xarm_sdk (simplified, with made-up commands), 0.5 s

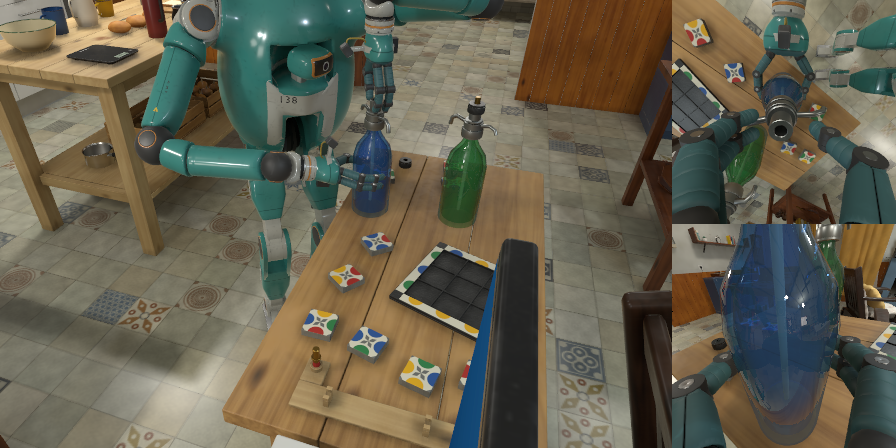R 411 87 109, 9 98 -18, 100 -9 0, 86, tips 0 -53 145, 12 50 146, -12 50 146. L 408 88 288, 0 0 -100, -100 7 0, 55, tips 0 37 145, 12 -35 146, -12 -35 146. Base. Camera 1368 -351 708, -76 28 -59, 34 94 1
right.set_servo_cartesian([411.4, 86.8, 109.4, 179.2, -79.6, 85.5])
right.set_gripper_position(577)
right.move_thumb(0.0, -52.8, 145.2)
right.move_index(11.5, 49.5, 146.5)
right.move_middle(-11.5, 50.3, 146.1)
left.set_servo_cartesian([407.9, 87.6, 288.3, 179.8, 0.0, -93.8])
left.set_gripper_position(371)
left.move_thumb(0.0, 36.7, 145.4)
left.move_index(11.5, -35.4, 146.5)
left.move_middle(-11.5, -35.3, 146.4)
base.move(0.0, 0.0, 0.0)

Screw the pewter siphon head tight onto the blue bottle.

right.set_servo_cartesian([411.7, 86.7, 109.4, 179.1, -79.6, 85.6])
right.set_gripper_position(476)
right.move_thumb(0.0, -22.2, 141.3)
right.move_index(11.5, 26.0, 144.6)
right.move_middle(-11.5, 24.7, 144.1)
left.set_servo_cartesian([408.7, 85.4, 288.2, 179.8, 0.0, -30.2])
left.set_gripper_position(376)
left.move_thumb(0.0, 37.2, 145.2)
left.move_index(11.5, -36.1, 146.0)
left.move_middle(-11.5, -35.8, 146.4)
base.move(0.2, -0.2, 0.0)
